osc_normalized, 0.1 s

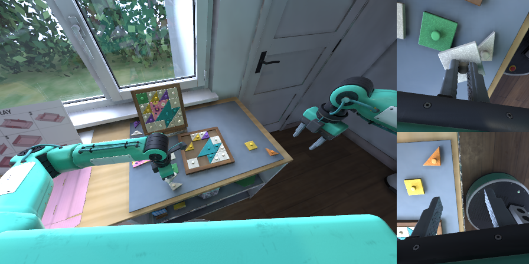R 432 -431 993, -1 0 -100, -92 -40 1, 60. L 383 121 838, -1 0 -100, -92 -39 1, 13. Base. Head -2 49. Camera 132 -4 1403, 66 -2 -75, -4 -100 0

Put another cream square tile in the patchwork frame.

[0.000, 0.000, 0.000, 0.000, 0.000, 0.000, -0.10, 0.076, -0.140, 0.001, 0.002, -0.003, 0.194, 0.85, 0.000, 0.000, 0.000, 0.000, 0.000]
